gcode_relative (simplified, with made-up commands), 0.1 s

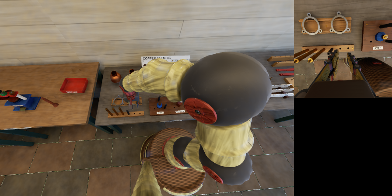R 352 262 171, 1 -1 -100, 1 -100 1, 29. Base. Camera 38 190 872, 47 -3 -88, -6 -100 0

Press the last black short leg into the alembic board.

G91 G1 X-2.0 Y16.9 Z-4.2
